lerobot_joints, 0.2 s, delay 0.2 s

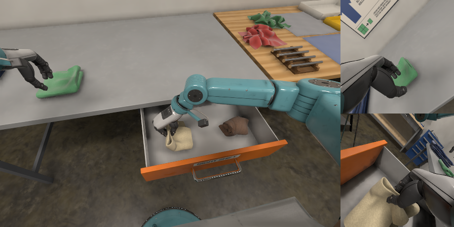R joints 76 36 -85 104 80 -55 -26, 448 -53 745, 0 -7 -100, 1 100 -7, 4, tips 21 27 125, 21 48 125, 4 44 124. L joints 59 38 -20 103 37 -93 23, 617 306 923, 7 0 -100, -100 1 -7, 36, tips 15 -22 124, 21 -72 125, 4 -72 126. Torso joints 200. Base. Head -12 54. Camera 187 -14 1242, 57 -12 -81, -20 -98 0
{"right_j1.pos": 76.4, "right_j2.pos": 35.6, "right_j3.pos": -84.7, "right_j4.pos": 104.4, "right_j5.pos": 80.0, "right_j6.pos": -54.6, "right_j7.pos": -25.6, "right_grip.pos": 4, "right_thumb_x.pos": 20.7, "right_thumb_y.pos": 27.1, "right_thumb_z.pos": 125.4, "right_index_x.pos": 21.2, "right_index_y.pos": 47.6, "right_index_z.pos": 124.8, "right_middle_x.pos": 4.0, "right_middle_y.pos": 43.9, "right_middle_z.pos": 123.7, "left_j1.pos": 58.9, "left_j2.pos": 38.0, "left_j3.pos": -20.2, "left_j4.pos": 102.9, "left_j5.pos": 37.3, "left_j6.pos": -92.6, "left_j7.pos": 23.4, "left_grip.pos": 37, "left_thumb_x.pos": 15.4, "left_thumb_y.pos": -21.6, "left_thumb_z.pos": 124.0, "left_index_x.pos": 21.0, "left_index_y.pos": -72.4, "left_index_z.pos": 125.3, "left_middle_x.pos": 4.1, "left_middle_y.pos": -72.3, "left_middle_z.pos": 125.6, "t1.pos": 199.6, "forward.pos": 0.0, "left.pos": 0.0, "turn_left.pos": 0.0, "pan.pos": -11.6, "tilt.pos": 54.4}

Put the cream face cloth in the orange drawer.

{"right_j1.pos": 74.8, "right_j2.pos": 33.7, "right_j3.pos": -84.8, "right_j4.pos": 102.1, "right_j5.pos": 79.5, "right_j6.pos": -52.9, "right_j7.pos": -26.5, "right_grip.pos": 0, "right_thumb_x.pos": 20.9, "right_thumb_y.pos": 72.9, "right_thumb_z.pos": 103.9, "right_index_x.pos": 17.6, "right_index_y.pos": 21.3, "right_index_z.pos": 109.3, "right_middle_x.pos": 5.6, "right_middle_y.pos": 33.3, "right_middle_z.pos": 116.4, "left_j1.pos": 58.9, "left_j2.pos": 38.0, "left_j3.pos": -20.2, "left_j4.pos": 102.8, "left_j5.pos": 37.4, "left_j6.pos": -92.5, "left_j7.pos": 23.4, "left_grip.pos": 38, "left_thumb_x.pos": 15.5, "left_thumb_y.pos": -21.3, "left_thumb_z.pos": 124.1, "left_index_x.pos": 21.0, "left_index_y.pos": -72.6, "left_index_z.pos": 125.4, "left_middle_x.pos": 4.1, "left_middle_y.pos": -72.6, "left_middle_z.pos": 124.8, "t1.pos": 199.6, "forward.pos": 0.0, "left.pos": 0.0, "turn_left.pos": 0.0, "pan.pos": -11.5, "tilt.pos": 54.4}
